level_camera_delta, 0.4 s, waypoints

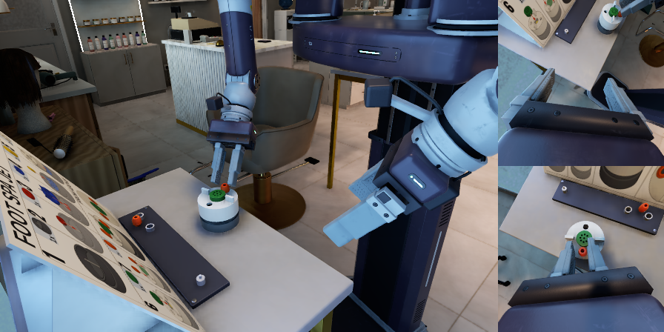R -68 339 598, -21 76 -62, -95 -1 31, 26. L 118 248 347, -53 78 33, 52 -1 86, 94. Base. Camera 1281, -2 46 89, 100 5 0

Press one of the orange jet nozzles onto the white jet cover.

R499488500500500500500 L500500500 B500500500
